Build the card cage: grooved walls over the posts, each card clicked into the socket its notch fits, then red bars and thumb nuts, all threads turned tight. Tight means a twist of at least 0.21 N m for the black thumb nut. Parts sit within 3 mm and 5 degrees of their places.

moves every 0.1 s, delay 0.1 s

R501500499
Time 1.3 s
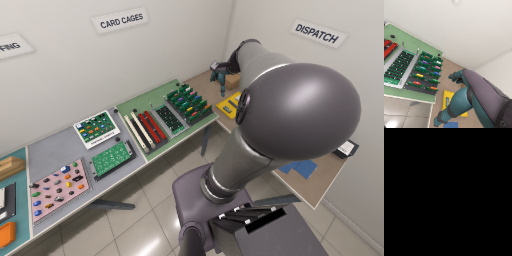C557 R531603378500600500466500594096t515488623i521606624m504606625r487607622l472604602e526527271

R501497499
R501490499e500491500
R500480500e500482500
R500472500e500475500
R500469500e500473499
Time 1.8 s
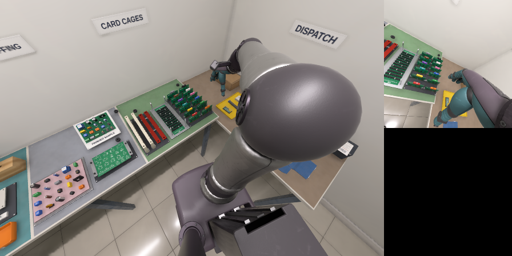C557 R531602378500600500465500594096t515488623i521606624m504606625r487607622l472604602e526526271

R501470499e500473499
R501472499e500473500
R500477499e500473501
Re500479502
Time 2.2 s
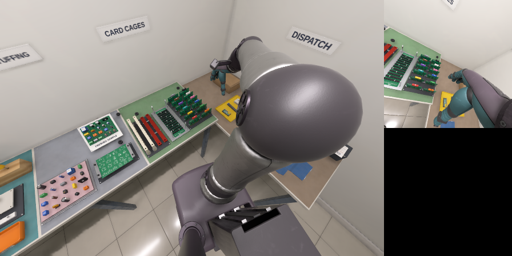C557 R531601378500600500465500594096t515488623i521606624m504606625r487607622l472604602e526527271

hold
R501498499
hold
hold
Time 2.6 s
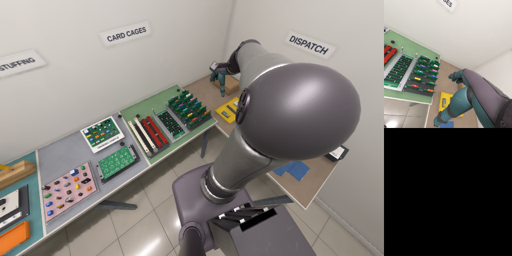C557 R531603378500600500466500594096t515488623i521606624m504606625r487607622l472604602e526527271

B503499501
B511495505
B524488512
B537482518
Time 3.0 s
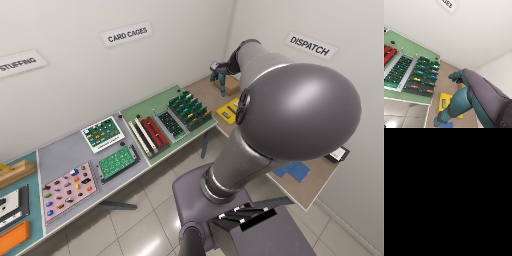C556 R531602379500600500466500594096t515488623i521606624m504606625r487607622l472604602e526527273

B547478522
B552475525
B554474527
B553475526
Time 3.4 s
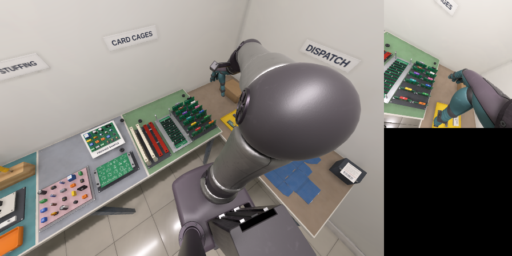C557 R531603378500600500465500594096t515488623i521606624m504606625r487607622l472604602e525527268

B548478523
B539482519
B528487514
R500498496 B515493507
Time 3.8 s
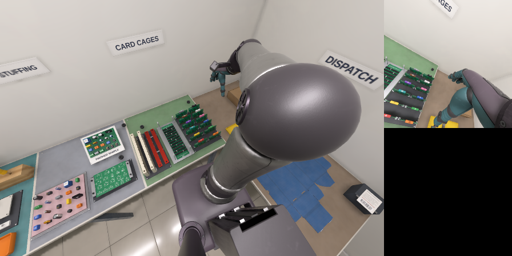C557 R531604378500600499465501594096t515488623i521606624m504606625r487607622l472604602e525527268

hold
hold
hold
hold
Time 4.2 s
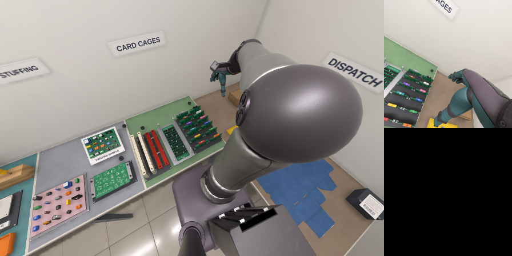C556 R531603378500600500466500594096t515488623i521606624m504606625r487607622l472604602e526527271

hold
hold
hold
hold
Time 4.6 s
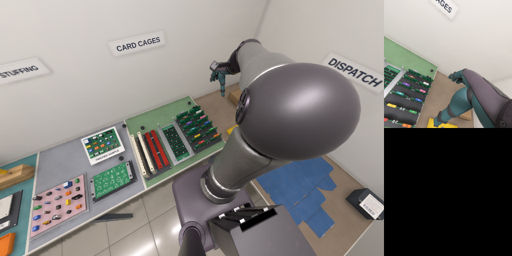C557 R531603378500600500465500594096t515488623i521606624m504606625r487607622l472604602e526527271

hold
Ri501500500r500492501l500499501
Ri502500500m501500500r500462496l502480507
Rm502500500r502437471l505448498
Ri502500500m502500500r502447450l507438471
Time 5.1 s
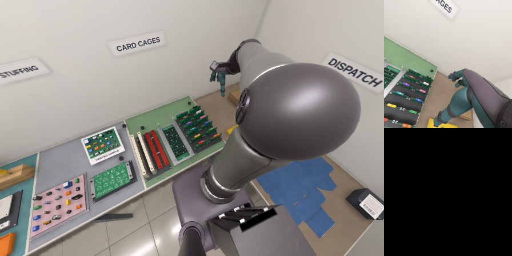C557 R531603378500600500465500594096t515488623i522605624m504606625r487580621l473591608e526527271

Rr502474452l505459452
Rr501496473l502487464
Rl500500483
Rr500501497
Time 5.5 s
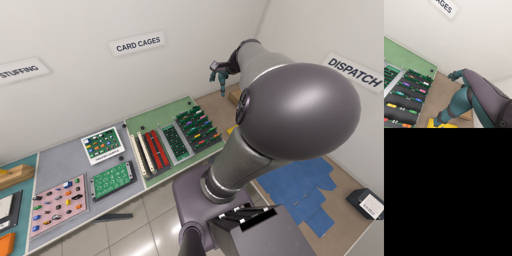C557 R531603378500600500465500594096t515488623i524605624m506606625r490540568l478538564e526527271

R494504496500503500500t500511501i500485501m500488500r500500499l501501497
R482512491500507500500t500512501
R467521485500513500500t500514501i500488500m500488500
R454529479500517500500t500512500i500489500m500488500l500500499
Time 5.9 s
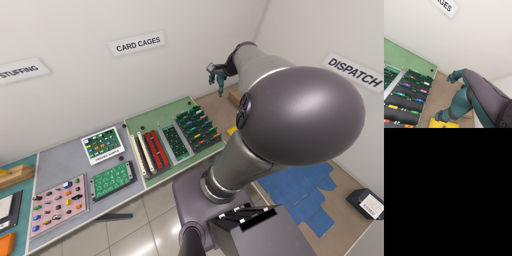C557 R528605377500600500470500595080t515498624i524591626m506596625r490540566l479539560e525527270

R448533476500520500500t500512500i500488500m500488500
R448533476501520500500t500512500i500488500m500488500
R450531478501519500500t500511500i500488500m500488500
R453530479501518500500t500510500i500489500m500488500
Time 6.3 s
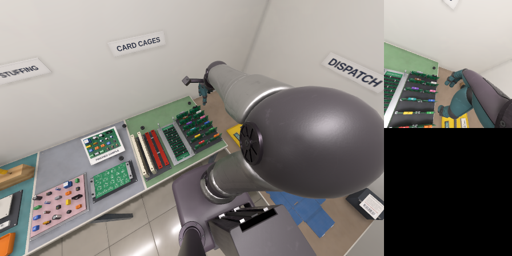C557 R512616370501600499491501600052t515513624i524578626m506581625r490540566l479539560e526527263

R454530479500518501500t500509500i500494500m500489500
R454530479500519501500t500508500i500496500m500495500
R453531479500519501500t500503500i500499500m500497500
R449532478501521500500t500500499i500498500
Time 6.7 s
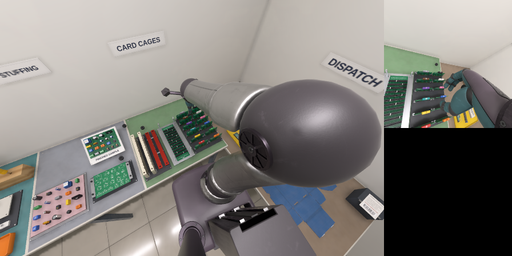C556 R494627362500600499514501599030t515524625i524568626m506569625r490540566l479539559e526527268

R445535477501523500500t500501500i500500499
R439538475502525500500i500500499e489510586
R434541473502526501500i500501500
R431543471502527501500t500501500
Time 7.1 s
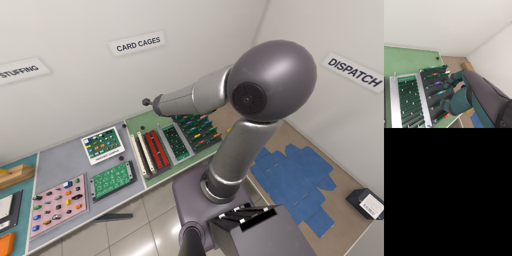C556 R478638355501600499536501593029t515525624i524568625m506569625r490540566l479539559e525527285

R430545469501528501500
R430546468501528500500
R431546467500528500500e420554551
R431546467500528500500e419558537
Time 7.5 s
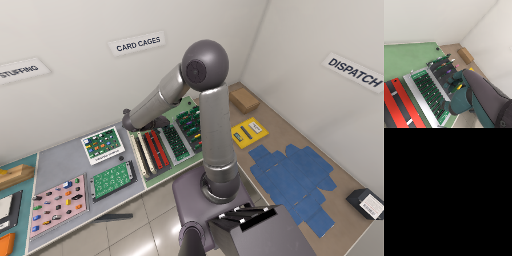C557 R452654344500600500565500576029t515525624i524569625m506569625r490540566l479539559e500543316

R432546467500527500500e421561524
R440548471500524500500e429560513
R452550476500520500500e440558506
R468548483500514500500e456549504
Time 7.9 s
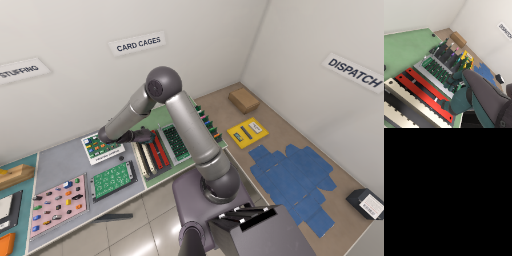C557 R431670334501600500584500554029t515525624i524569625m506569625r490540566l479539559e477563323

R482543490e470538503
R492530495e482525503
R498517498500501501500
hold
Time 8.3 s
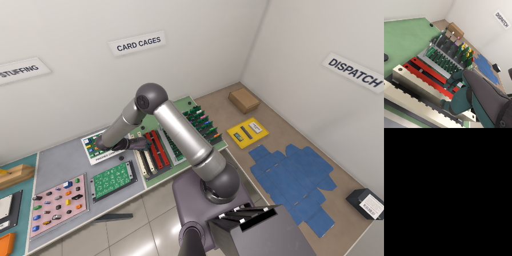C557 R426681332501600500588499548029t515525624i524569625m506569625r490540566l479539559e470572323

hold
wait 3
R502499499
R502498499
hold
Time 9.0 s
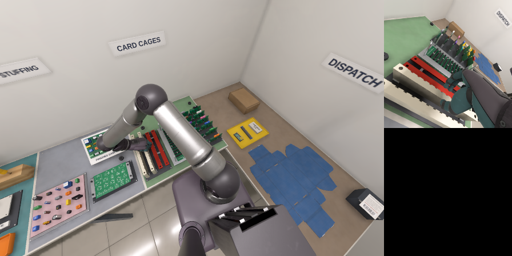C557 R426682332500600500588500548029t515525624i524569625m506569625r490540566l479539559e469573324

R502498499
R502499499
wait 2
R501506500
R501514500
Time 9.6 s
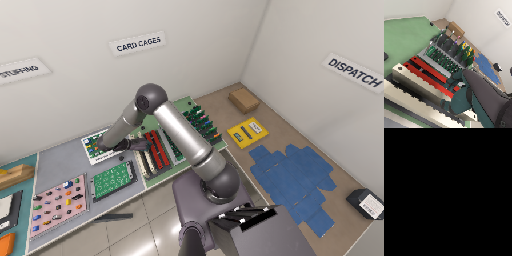C557 R426682331500600500588500548029t515525624i524569625m506569625r490540566l479539559e469573324

R501519500
R501519499t500505500i500495500m500495500
R501513499
Rt500505500i500495500m500495500
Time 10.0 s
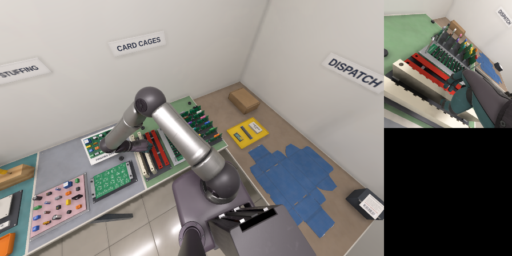C557 R426688332500600500588500548024t515527624i524566625m506566626r490540566l479539559e467576324

Rt500504500i500495500m500494500
Rt500499500i500495500m500495500
Ri500495500m500494500
Rt500507498i499498499m500497498
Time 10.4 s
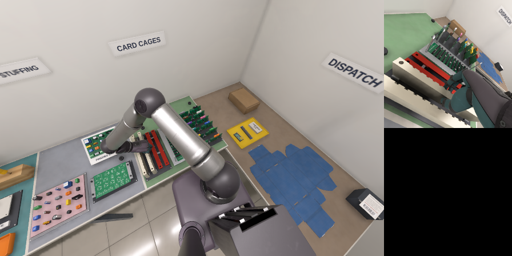C557 R426689332500600500588500548017t515529625i524561626m506561626r490540566l479539559e466577324

Rt502519494i499495497m500494496r500500497l500500498
Rt503529489i498490496m500490494l501500497
Rt503529489i498488496m499487494r500500497
R502497500i498487496r500500497l501501497
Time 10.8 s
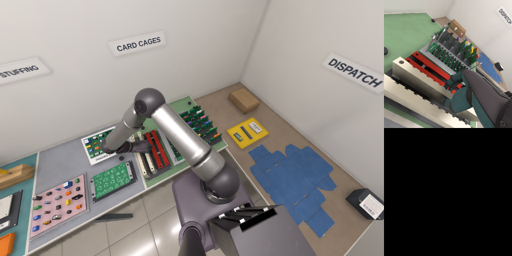C557 R426689331500600500588500548014t515532624i524561625m507560625r490540564l479539557e466577324

R502487500i498487495r500500497
R502475500m500486493r500500497l500500498e508486499
R501457499t503526489r500500497l500500498e514476497
R502443499e519469494
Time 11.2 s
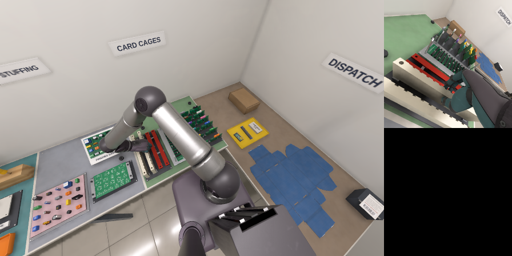C557 R427685332500600500588500548013t515532624i524560625m507561625r490540560l479540555e468575324

R501433500500498500500r500501497l500501498e523463491
R503431502500495500500e525463490
R507440507498486499500
R512452513496477497500r500501499l500501499
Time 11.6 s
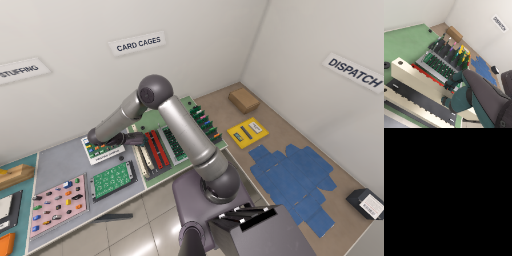C557 R427665332500600500586500551013t515532624i524560625m507561625r490541557l478541552e475564321

R515463517495469496500
R516470519494466497500
R516473519494464498500m498486493r499501499e538475499
R517474520493464498500
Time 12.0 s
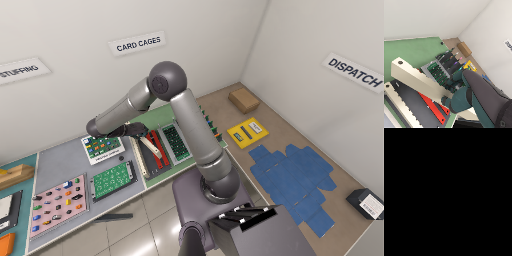C557 R431653337505600494564501576013t515532624i524560625m507561625r490541557l478542551e485553320

R517475520493464498500
R517475520492464499500
R517476519492464500500
R517477518492464501500e548483495
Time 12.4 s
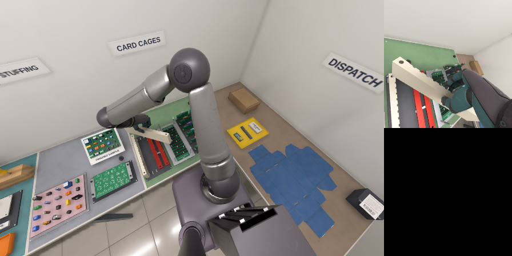C557 R437644345510599488524509597013t515532624i524560625m506561625r490542556l478542551e503544318

R518480517493464502500
R519483517493464502500
R521486516493464503500
R522489515493464504500e548496499
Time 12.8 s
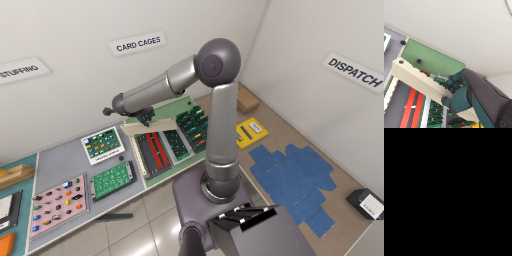C557 R441639350514598485489517598013t515532624i524560625m506561625r490542556l478542551e515540317

R523493514494463505500e551501504
R524496513494463506500e553508511
R525500512495463507500e556516517
R526503510496464508500
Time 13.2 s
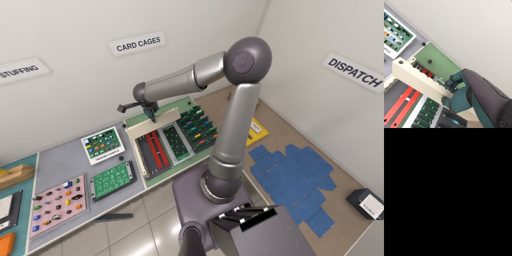C557 R449638354516597483449522583013t515532624i524560625m506561625r490542556l478542551e531540318

R527506509497464508500
R528508508498464508500
R528512507499464509500e563555531
R529515506500464509500e562564530
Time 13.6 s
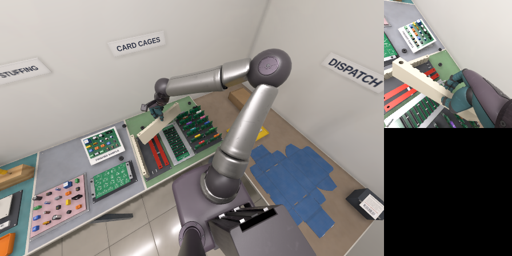C557 R457640357514598485419520555013t515532624i524560625m506561625r490542556l478542551e549549325

R529518504501464509500
R530520503501464508500
R530521503502463508500
R530522503502463508500
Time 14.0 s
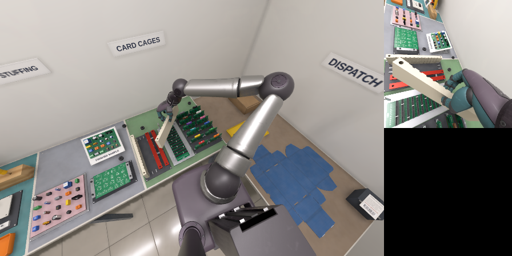C557 R466647359509599491402511518013t515532624i524560625m506561625r490542556l478542551e569570334

R530523503503463507500e530569509
R529523502504464507500
R528522502504466506500
R525521502504469505500
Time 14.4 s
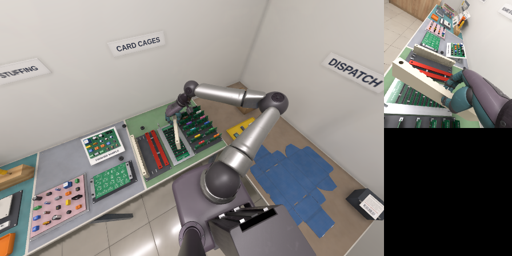C557 R475655361503600497403503478013t515532624i524560625m506561625r490542556l478542551e580592337

R519520501503476503500
R512519501502484502500
R506513499
hold
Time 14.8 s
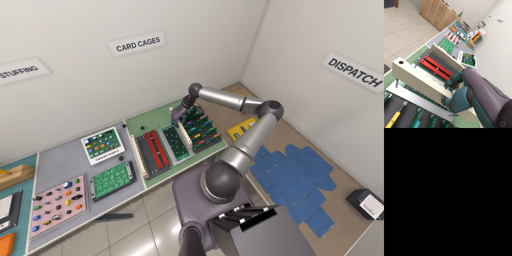C557 R481662362500600500411500454013t515532624i524560625m506561625r490542556l478542551e582604338

hold
hold
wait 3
R499498499
hold
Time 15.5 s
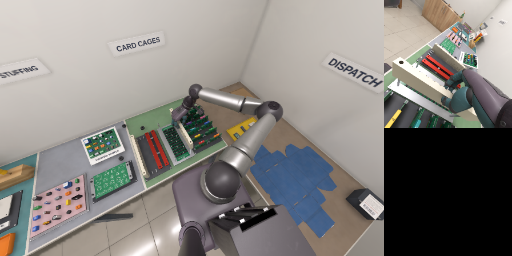C557 R482663362500600500412500452013t515532624i524560625m506561625r490542556l478542551e583605338

hold
hold
R500502499500499501500
R500505500499499502500
R500506500e502512500
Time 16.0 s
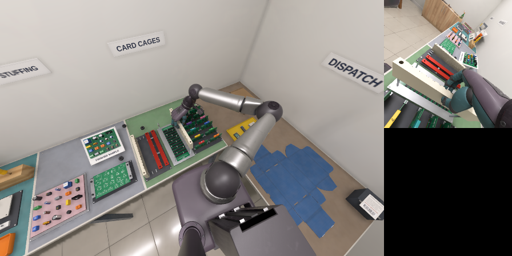C557 R481663362499600500412499452013t515532624i524560625m506561625r490542556l478542551e582605338

R500506500
R500505499
R500505498
hold
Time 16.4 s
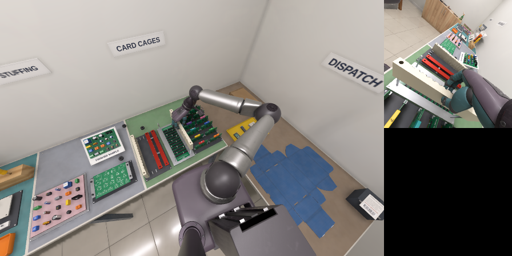C557 R481666362498600499413498452013t515532624i524560625m506561625r490542556l478542551e583609338

Rt504526490i497486495r500501500
hold
R500499499
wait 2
R501501500
R501503500
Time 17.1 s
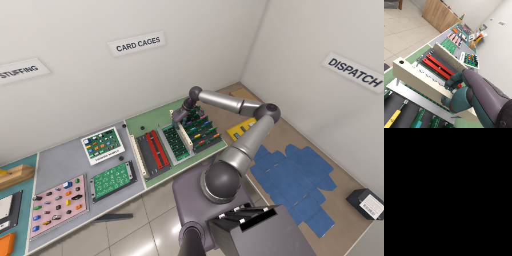C557 R481667362498600499413498452013t516532624i524560625m506560625r490543556l478542551e583609338

R500504500
R499502500
R498501499
R498500497
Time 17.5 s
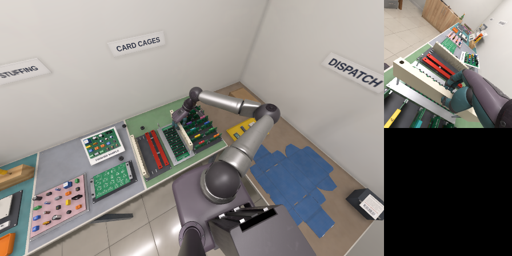C557 R481668362498600499413498452013t516532624i524560625m506560625r490543556l478542551e582610338

R500500497
R501500497
R502501499
R502501500
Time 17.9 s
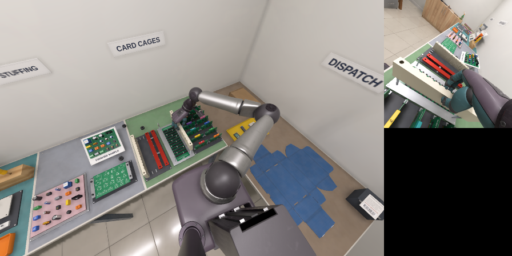C557 R481668362498600499413498452013t516532624i524560625m506560625r490543556l478542551e582610338

R501502501
R499502501
R499502500
R499501498
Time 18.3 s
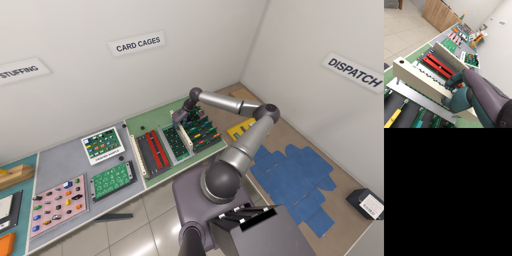C557 R481669362498600499413498452013t516532624i524560625m506560625r490543556l478542551e582610339

hold
hold
hold
hold
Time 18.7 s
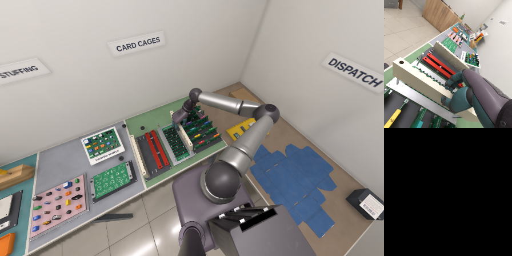C557 R481670362498600499413498452013t516532624i524560625m506560625r490543556l478542551e582610338

R500509499
R500519499
R500528499e500515502
R500531499e498518501
R500532499e499518501
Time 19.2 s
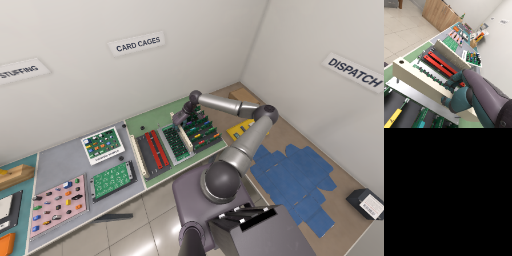C557 R481676362498600499413498451013t516532624i524560625m506560625r490543556l478542551e582614339

R500531499t502526490e498519501
R500526499
R500519499
R500511499
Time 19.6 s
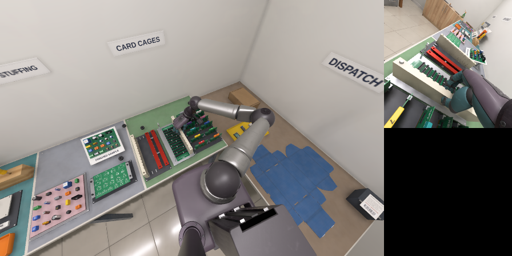C557 R481685362498600499413498451013t515532624i524560625m506560625r490543556l478542551e582618339

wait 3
R500500499t501514496i499493498m500493497
Rt501500500i500499500m500499500
Rt500498500i500502500m500502500
Rt500496500i500504500m500504500
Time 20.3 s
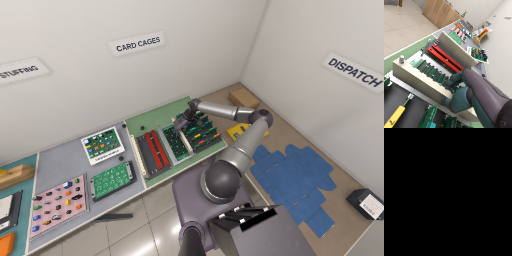C557 R481688362498600499413498452015t515531624i524561626m507561625r490543556l478542551e581620339

Rt500492500i500509500m500509500r500499502l500499501
Ri500509500m500509500r500499504l500498504
Rt500496500i500505500m500505500r500499503l500499503
Rr500499506l501499506
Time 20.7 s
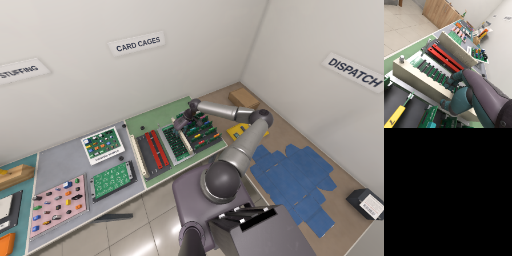C557 R481689362498600499413498452030t515524624i524569626m506569626r490542558l478540553e581620339

hold
Rr500499505l501499504
R499492498r500500502
R498479497r500500502
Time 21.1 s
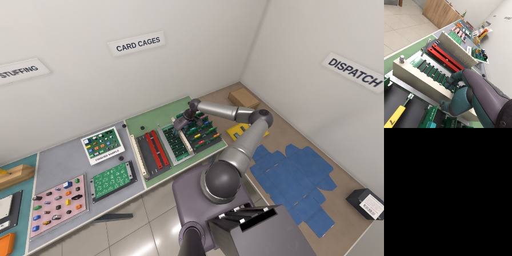C557 R481689362498600499413498452033t515523624i524570625m506570625r490540564l479539559e581620339

R487471491
R467471481e483482514
R448478471e469483523
R435484464501500499500e457484529
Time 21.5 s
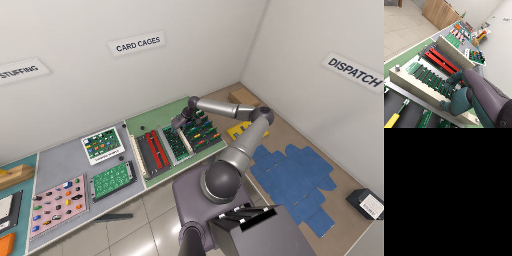C557 R477681360498600499412498452033t515523624i524570625m506570625r490540566l479539559e579616341

R431488461e448484531
R429490459e441483530
R429490459e438482527
R429491459500501500500e431485524
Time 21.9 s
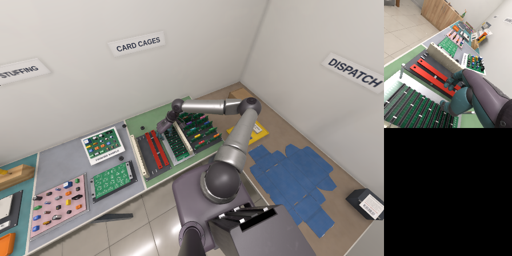C557 R453677347499600500412500452033t515523624i524570625m506570625r490540566l479539559e559609353

R428490459e429485520
R428490459e426486515
R434497462500500500500
R443507467
